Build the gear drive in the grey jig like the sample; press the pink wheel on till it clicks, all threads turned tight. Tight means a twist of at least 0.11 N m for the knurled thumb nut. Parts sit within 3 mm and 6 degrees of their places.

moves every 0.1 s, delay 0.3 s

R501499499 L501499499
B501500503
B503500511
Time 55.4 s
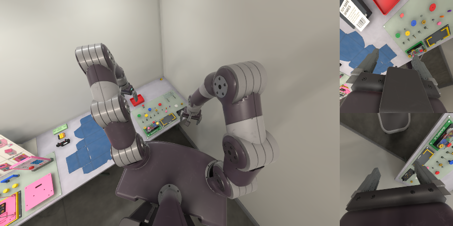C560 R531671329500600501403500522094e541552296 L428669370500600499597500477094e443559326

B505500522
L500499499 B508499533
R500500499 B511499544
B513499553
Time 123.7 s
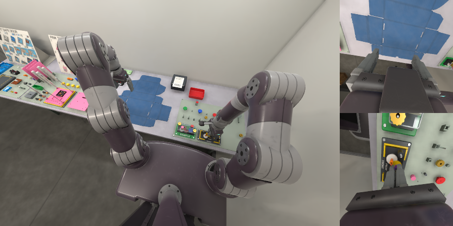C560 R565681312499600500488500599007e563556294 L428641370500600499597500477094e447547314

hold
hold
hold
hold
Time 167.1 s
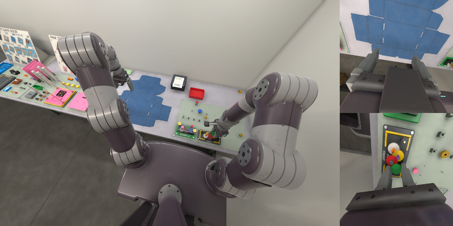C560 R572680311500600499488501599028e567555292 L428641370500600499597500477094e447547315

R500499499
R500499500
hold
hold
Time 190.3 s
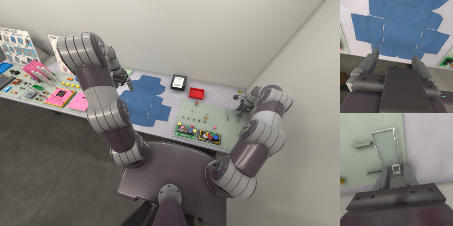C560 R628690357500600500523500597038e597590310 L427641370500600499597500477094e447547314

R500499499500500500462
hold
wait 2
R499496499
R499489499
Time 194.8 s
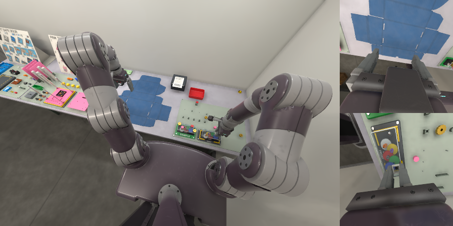C560 R575677310500600500522500597019e568553288 L427641370500600499597500477094e447547314

hold
hold
R500501499500499500510
R500501499500499500509
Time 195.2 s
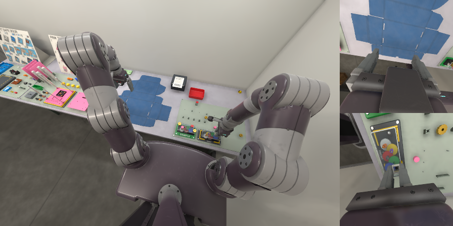C560 R575677310500600500522500597019e568554288 L428641370500600499597500477094e447547314

hold
hold
hold
hold
R500492499500500500505
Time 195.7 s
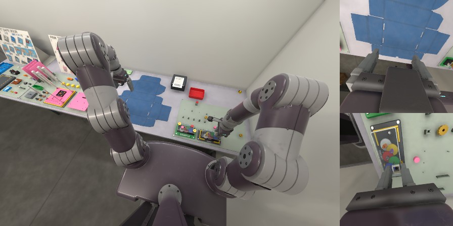C560 R575678310500600500522500598028e568554288 L427641370500600499597500477094e447547314

R500485500
R500484502501496500500
R499489505500488500500
R497494515500473500500
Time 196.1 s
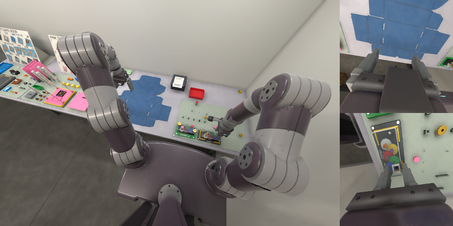C560 R575675311500600500522500598033e568552286 L427641370500600499597500477094e447547314

R494497525500458500500
R493499530500449501500
R493499532501444501500
R492500532501443501500
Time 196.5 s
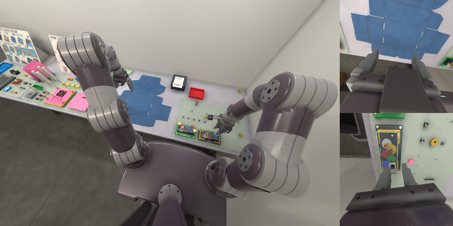C560 R574672317500600500486500599033e566551288 L428641370500600499597500477094e447547315

R492500532501442500500
R492504532501443500500
R493511533501444501500
R493521531501447501500
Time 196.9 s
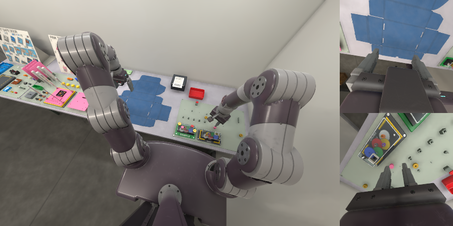C560 R570672330500600500418500557033e564554294 L427641370500600499597500477094e447547314

R494528527501452500500
R496524518501467500500
R498515509501482500500
R500506503501493500500
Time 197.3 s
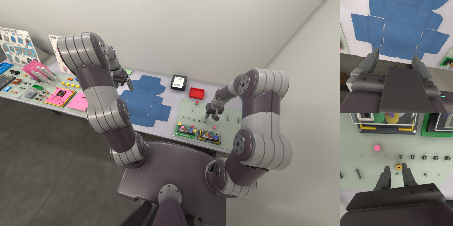C560 R567680343500600500401500485033e562564305 L427641370500600499597500477094e447547314

hold
hold
hold
hold
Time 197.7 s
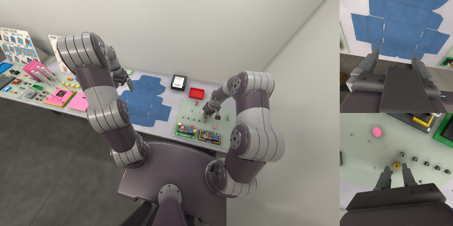C560 R566684346500600500405500469033e562567308 L427641370500600499597500477094e447547314

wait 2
R500503499
R500508499
R500511499
R500510499
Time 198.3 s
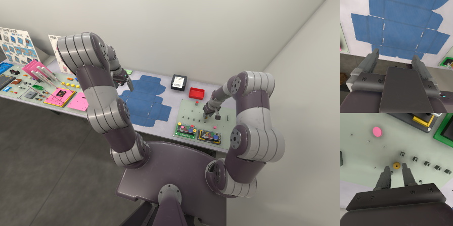C560 R566685346500600500405500469033e562568308 L427641370500600499597500477094e447547314

hold
R500501498
hold
hold
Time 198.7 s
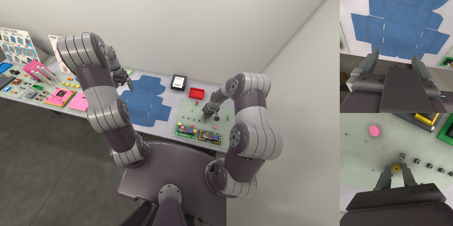C560 R566689346500600500405500469033e562571309 L427641370500600499597500477094e447547314

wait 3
R501500499
hold
hold
R501499499
hold
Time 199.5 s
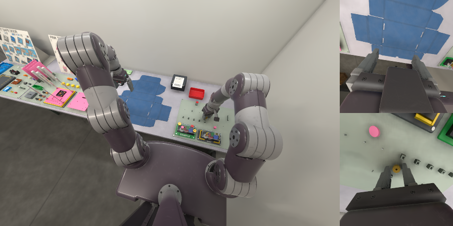C560 R566689346500600500405500469033e562571310 L427641370500600499597500477094e447547314

R501499499500500501467
hold
R500499499500500500500
hold
R500498499
R501493499
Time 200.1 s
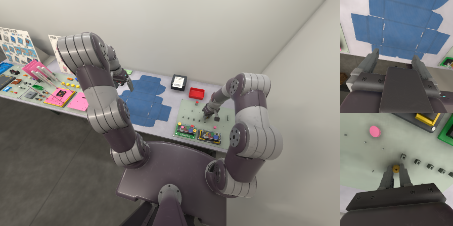C560 R566689346499600500405499469020e563571310 L427641370500600499597500477094e447547314

R501485499500499500500
R501471496500495500500
R502460491500488500500
R506463479500473501500
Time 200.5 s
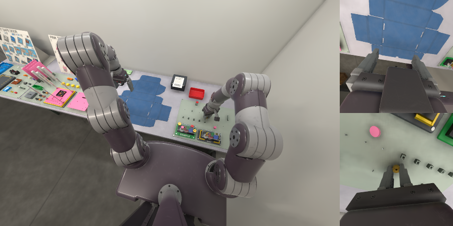C560 R566688345500600500405500469020e562570309 L427641370500600499597500477094e447547314

R509475469500458501500
R511488462499448500500
R512496460499445500500
R512499458500443500500
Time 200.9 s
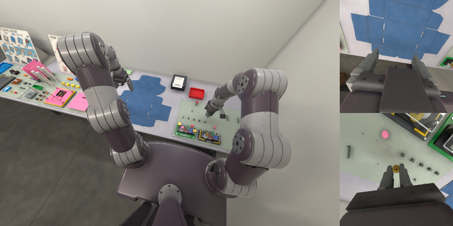C560 R568673340499600501417500444020e563557298 L428641370500600499597499477094e447547314

R512500458500442501500
R511500458500442500500
R511499459500443500500
R511499461500446500500
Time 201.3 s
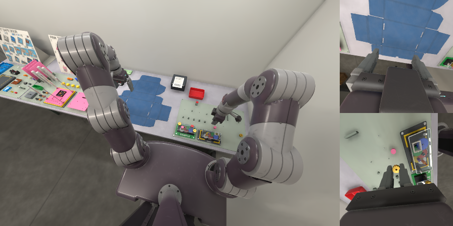C560 R573671324499600501481500402020e566552289 L427641370500600499597499477094e447547314

R510500465500452500500
R507501475500466500500
R503501486499482500500
R501501494499492500500
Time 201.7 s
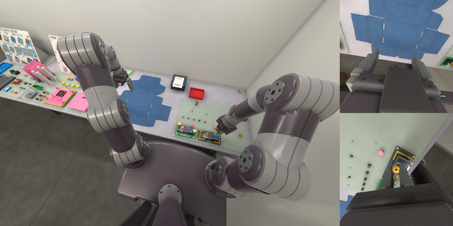C560 R578671308499600500557500418020e568549282 L427641370500600499597499477094e447547314

R501500498
hold
hold
hold
